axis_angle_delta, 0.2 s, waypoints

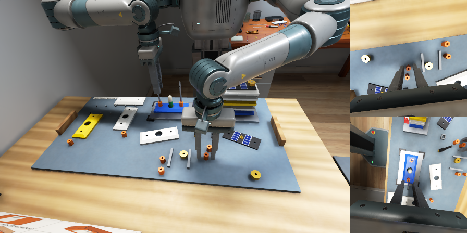R 472 -202 991, 0 1 -100, 100 0 0, 28. L 696 -14 891, 0 -1 -100, 1 -100 1, 31. Base. Camera 1049 -15 1344, -75 -17 -64, -15 98 -9

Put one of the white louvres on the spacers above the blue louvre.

right position: -0.3 -1.8 4.3; rotation: -0.04 0.02 -1.00 10.0; gripper: 6.8
left position: 0.0 0.0 0.0
base: 0.0 0.0 0.0
